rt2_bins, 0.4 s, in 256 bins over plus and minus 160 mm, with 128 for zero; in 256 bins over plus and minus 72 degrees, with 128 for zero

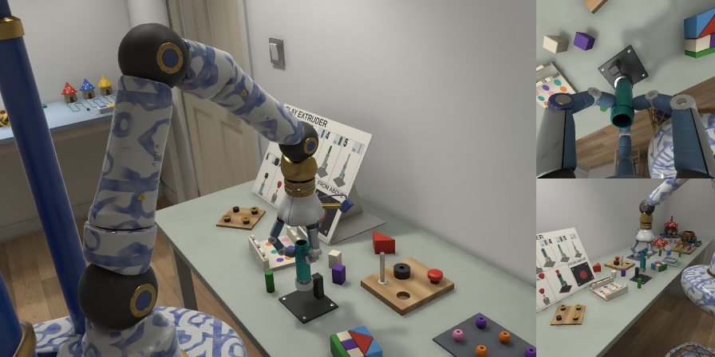R 356 256 926, -4 2 -100, -62 -79 1, 24, tips 0 -23 132, 14 10 132, -18 9 133. Base. Camera 271 -634 1494, 3 92 -40, 99 -8 -9

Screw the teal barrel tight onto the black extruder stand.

0 127 128 127 127 128 86 238 128 128 128 129 128 129 129 128 127 128 128 128
